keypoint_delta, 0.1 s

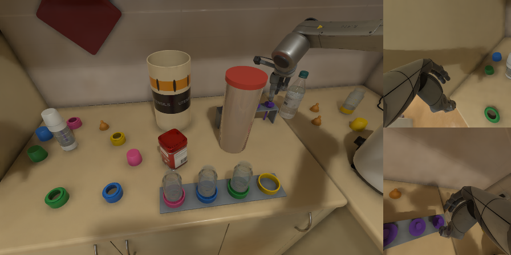R 328 405 647, 0 100 0, 53 0 85, 47, tips 13 19 134, 26 82 136, 7 83 135, -11 43 72. L -472 263 231, 0 100 0, 99 0 -13, 56, tips 13 -15 134, 25 -86 136, 7 -87 135, -11 -44 71. Base. Head -8 42. Camera 546, 0 67 74, 100 0 0

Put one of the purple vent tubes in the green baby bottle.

R501512500497500496502500504t500500500i500500500m500501500r500500500 L500500500t500500500i500501500r500500500 B500500500 E501499
